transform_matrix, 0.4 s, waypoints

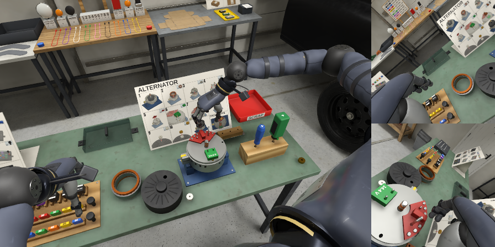R 549 -80 200, 0 0 -100, 32 95 0, 54, tips 15 12 124, 24 81 126, 6 82 125, -10 40 66, -21 39 60. L 461 400 323, 0 0 -100, -94 34 0, 96, tips 15 12 123, 21 -106 124, 4 -106 125, -13 -107 122, -28 -104 102. Base. Camera 91 310 804, 59 -37 -71, -56 -82 -4
right matrix: -0.949 0.315 0.000 0.549 0.315 0.949 -0.002 -0.080 -0.001 -0.002 -1.000 0.200; gripper: 0.054; thumb: 0.015 0.012 0.124; index: 0.024 0.081 0.126; middle: 0.006 0.082 0.125; ring: -0.010 0.040 0.066; little: -0.021 0.039 0.060
left matrix: -0.337 -0.941 -0.001 0.461 -0.941 0.337 -0.001 0.400 0.001 0.000 -1.000 0.323; gripper: 0.096; thumb: 0.015 0.012 0.123; index: 0.021 -0.106 0.124; middle: 0.004 -0.106 0.125; ring: -0.013 -0.107 0.122; little: -0.028 -0.104 0.102
base: 0.000 0.000 0.000

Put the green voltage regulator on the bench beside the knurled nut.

right matrix: -0.954 0.298 0.003 0.452 0.298 0.954 -0.004 -0.016 -0.004 -0.003 -1.000 0.196; gripper: 0.055
left matrix: -0.337 -0.942 0.000 0.460 -0.942 0.337 -0.001 0.400 0.001 0.000 -1.000 0.323
